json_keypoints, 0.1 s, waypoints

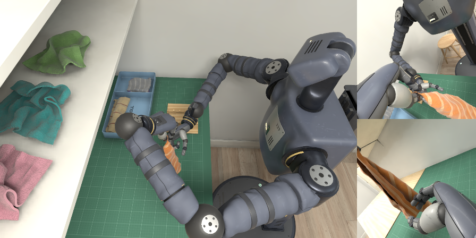R 452 -2 937, -18 95 -24, 98 18 0, 21, tips 15 29 125, 23 65 125, 6 64 125, -10 40 66, -21 39 59. L 484 55 1129, -3 -17 -98, 73 67 -14, 0, tips 11 -39 125, 23 -44 124, 7 -50 126, -10 -43 56, -22 -42 51. Base. Camera 425 547 1840, 3 -63 -78, -100 -5 0
{"right": {"points": [473.4, -116.9, 966.3, 431.9, -6.2, 937.4, 472.2, 1.3, 937.4], "thumb": [14.9, 28.6, 124.6], "index": [23.4, 64.9, 125.2], "middle": [6.1, 64.4, 124.8], "ring": [-9.7, 39.8, 66.5], "little": [-20.9, 39.2, 59.4]}, "left": {"points": [487.7, 75.5, 1246.8, 491.1, 61.8, 1127.2, 476.5, 48.4, 1129.9], "thumb": [11.0, -39.4, 124.9], "index": [23.1, -44.4, 123.7], "middle": [7.4, -50.1, 125.8], "ring": [-10.0, -42.8, 56.0], "little": [-21.8, -41.7, 51.1]}, "base": [0.0, 0.0, 0.000]}

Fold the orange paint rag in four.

{"right": {"points": [472.1, -110.7, 965.6, 429.8, -0.3, 936.6, 470.3, 7.6, 936.7], "thumb": [15.1, 28.7, 124.7], "index": [23.4, 64.5, 125.0], "middle": [6.1, 64.4, 124.9], "ring": [-9.8, 39.8, 66.5], "little": [-20.9, 39.6, 59.6]}, "left": {"points": [487.8, 75.7, 1246.8, 491.2, 62.1, 1127.2, 476.6, 48.6, 1130.0], "thumb": [16.7, -56.9, 119.0], "index": [21.6, -40.9, 121.6], "middle": [5.9, -43.1, 122.0], "ring": [-10.2, -43.0, 55.9], "little": [-21.4, -41.7, 51.0]}}
